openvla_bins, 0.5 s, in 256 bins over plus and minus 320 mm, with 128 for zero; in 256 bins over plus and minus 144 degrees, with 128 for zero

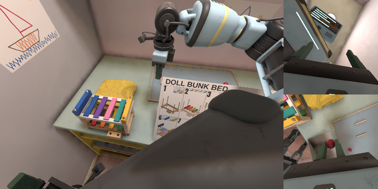R 74 -90 494, 0 65 76, 30 -73 62, 26. L -145 165 179, 17 -71 -69, -93 -35 12, 110. Base. Head -30 50. Camera 549, 0 -64 -77

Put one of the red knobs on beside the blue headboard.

72 129 130 128 106 102 1 128 128 128 128 128 128 255 128 128 128 128 128
